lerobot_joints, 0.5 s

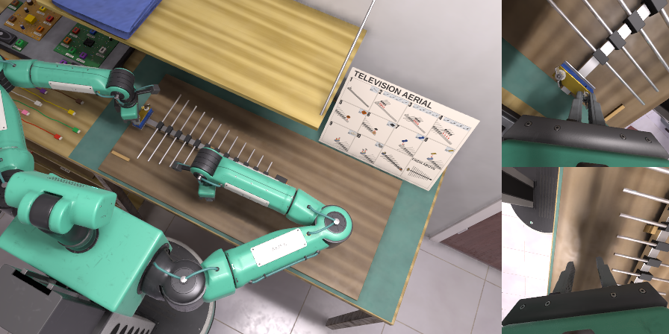R joints 86 43 -85 137 -90 94 -20, 374 -139 97, -1 0 -100, 92 40 -1, 40. L joints 90 52 -90 121 -91 89 -166, 487 212 92, 1 -1 -100, -82 -57 0, 11. Torso joints 565. Base. Camera 8 -413 1343, 37 15 -92, 45 -89 4
{"right_j1.pos": 85.6, "right_j2.pos": 42.9, "right_j3.pos": -84.5, "right_j4.pos": 136.8, "right_j5.pos": -90.1, "right_j6.pos": 94.2, "right_j7.pos": -19.6, "right_grip.pos": 37, "left_j1.pos": 90.0, "left_j2.pos": 51.9, "left_j3.pos": -90.1, "left_j4.pos": 121.4, "left_j5.pos": -90.5, "left_j6.pos": 89.4, "left_j7.pos": -165.9, "left_grip.pos": 10, "t1.pos": 564.6, "forward.pos": 0.0, "left.pos": 0.0, "turn_left.pos": 0.0}

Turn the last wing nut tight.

{"right_j1.pos": 85.6, "right_j2.pos": 42.9, "right_j3.pos": -84.5, "right_j4.pos": 136.8, "right_j5.pos": -90.1, "right_j6.pos": 94.2, "right_j7.pos": -19.6, "right_grip.pos": 37, "left_j1.pos": 90.1, "left_j2.pos": 51.6, "left_j3.pos": -90.2, "left_j4.pos": 121.5, "left_j5.pos": -90.8, "left_j6.pos": 89.7, "left_j7.pos": -165.5, "left_grip.pos": 36, "t1.pos": 564.6, "forward.pos": 0.0, "left.pos": 0.0, "turn_left.pos": 0.0}
